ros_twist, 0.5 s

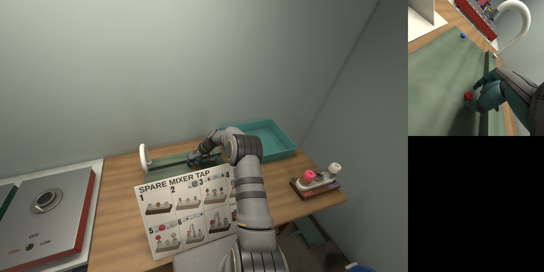R 562 17 34, 0 0 -100, 30 95 0, 19, tips 13 17 105, 13 62 105, 5 36 62. Base. Camera 19 134 759, 70 -22 -68, -30 -95 0

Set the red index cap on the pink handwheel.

twist: {linear: {x: 0.000, y: 0.000, z: -0.008}, angular: {x: 0.00, y: 0.00, z: 0.00}}
gripper: {position: 0.015}
thumb: {thumb_x: 0.000, thumb_y: 0.008, thumb_z: 0.000}
index: {index_x: 0.000, index_y: -0.007, index_z: 0.000}
middle: {middle_x: 0.000, middle_y: 0.000, middle_z: 0.000}
cmd_vel: {linear: {x: 0.000, y: 0.000}, angular: {z: 0.000}}
